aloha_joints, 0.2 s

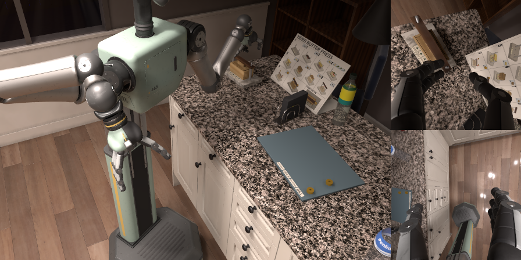R joints 40 114 -5 139 -75 26 -104, 380 -385 451, 43 8 -90, -38 -89 -26, 126, tips 0 -75 145, 23 74 147, 0 74 147, -23 74 147. L joints 1 23 91 108 -1 -99 127, 71 817 234, 1 53 -85, 80 50 32, 48, tips 0 35 145, 23 -30 147, 0 -30 147, -23 -101 131. Torso joints 922. Base. Camera 922 -891 1187, -45 63 -63, 81 59 1
[0.017, 0.405, 1.586, 1.879, -0.025, -1.722, 2.208, 0.38, 0.000, 0.035, 0.145, 0.023, -0.030, 0.147, 0.000, -0.030, 0.147, -0.023, -0.101, 0.131, 0.690, 1.992, -0.083, 2.421, -1.302, 0.455, -1.816, 1.00, 0.000, -0.075, 0.145, 0.023, 0.074, 0.147, 0.000, 0.074, 0.147, -0.023, 0.074, 0.147, 0.922, 0.000, 0.000, 0.000]

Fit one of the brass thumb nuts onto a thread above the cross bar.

[0.030, 0.385, 1.577, 1.902, -0.032, -1.716, 2.169, 0.36, 0.000, 0.034, 0.145, 0.023, -0.030, 0.147, 0.000, -0.030, 0.147, -0.023, -0.103, 0.130, 0.692, 1.991, -0.085, 2.422, -1.302, 0.454, -1.816, 1.00, 0.000, -0.075, 0.145, 0.023, 0.074, 0.147, 0.000, 0.074, 0.147, -0.023, 0.074, 0.147, 0.923, 0.000, 0.000, 0.000]
